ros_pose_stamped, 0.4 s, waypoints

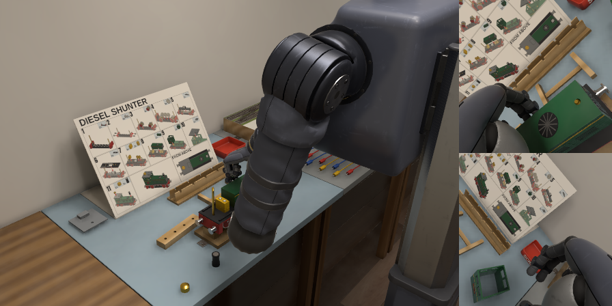R 439 -299 262, 0 0 -100, 94 34 0, 32, tips 15 23 124, 24 70 125, 6 70 125, -10 40 66, -21 39 60. L 401 -33 110, -3 12 -99, -100 3 4, 45, tips 16 -15 124, 24 -75 125, 6 -75 125, -10 -43 56, -22 -42 51. Base. Camera -257 766 774, 58 -66 -48, -75 -66 0
right_pose: {position: {x: 0.4392, y: -0.2995, z: 0.2619}, orientation: {x: -0.574, y: -0.819, z: 0.000, w: 0.002}}
right_gripper: {position: 0.0318}
right_thumb: {thumb_x: 0.0149, thumb_y: 0.0232, thumb_z: 0.1240}
right_index: {index_x: 0.0240, index_y: 0.0701, index_z: 0.1252}
right_middle: {middle_x: 0.0061, middle_y: 0.0701, middle_z: 0.1250}
right_ring: {ring_x: -0.0097, ring_y: 0.0400, ring_z: 0.0662}
right_little: {little_x: -0.0210, little_y: 0.0390, little_z: 0.0598}
left_pose: {position: {x: 0.4012, y: -0.0330, z: 0.1099}, orientation: {x: -0.693, y: 0.718, z: 0.056, w: 0.030}}
left_gripper: {position: 0.0450}
left_thumb: {thumb_x: 0.0158, thumb_y: -0.0149, thumb_z: 0.1241}
left_index: {index_x: 0.0242, index_y: -0.0749, index_z: 0.1250}
left_middle: {middle_x: 0.0063, middle_y: -0.0750, middle_z: 0.1253}
left_ring: {ring_x: -0.0098, ring_y: -0.0429, ring_z: 0.0562}
left_little: {little_x: -0.0220, little_y: -0.0420, little_z: 0.0512}
base: {forward: 0.0000, left: 0.0000, turn_left: 0.000}

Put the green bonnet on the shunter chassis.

right_pose: {position: {x: 0.4393, y: -0.2992, z: 0.2616}, orientation: {x: -0.574, y: -0.819, z: 0.001, w: 0.002}}
right_gripper: {position: 0.0316}
right_thumb: {thumb_x: 0.0151, thumb_y: 0.0227, thumb_z: 0.1240}
right_index: {index_x: 0.0239, index_y: 0.0695, index_z: 0.1251}
right_middle: {middle_x: 0.0061, middle_y: 0.0702, middle_z: 0.1250}
right_ring: {ring_x: -0.0098, ring_y: 0.0400, ring_z: 0.0659}
right_little: {little_x: -0.0215, little_y: 0.0391, little_z: 0.0591}
left_pose: {position: {x: 0.4020, y: -0.0330, z: 0.1043}, orientation: {x: -0.693, y: 0.719, z: 0.050, w: 0.021}}
left_gripper: {position: 0.0299}
left_thumb: {thumb_x: 0.0170, thumb_y: -0.0337, thumb_z: 0.1213}
left_index: {index_x: 0.0227, index_y: -0.0659, index_z: 0.1232}
left_middle: {middle_x: 0.0060, middle_y: -0.0671, middle_z: 0.1230}
left_ring: {ring_x: -0.0099, ring_y: -0.0431, ring_z: 0.0561}
left_little: {little_x: -0.0217, little_y: -0.0420, little_z: 0.0513}
